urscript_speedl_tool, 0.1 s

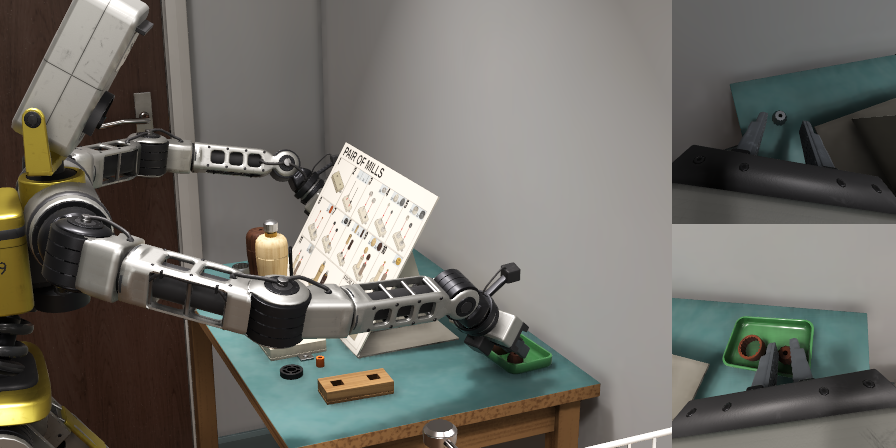R 276 740 1592, 54 67 51, 68 1 -73, 18. L 29 720 2156, 73 67 -12, -15 0 -99, 46. Base. Camera 773, -1 31 95, 100 2 0

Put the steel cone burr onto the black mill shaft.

speedl(in_tool([0.000, 0.000, 0.000, 0.00, 0.00, 0.00]), a=5) # right
rq_move(235) # right
speedl(in_tool([-0.003, -0.011, 0.109, 0.00, 0.00, 0.00]), a=5) # left
rq_move(149) # left
set_base([0.000, 0.000, 0.00])
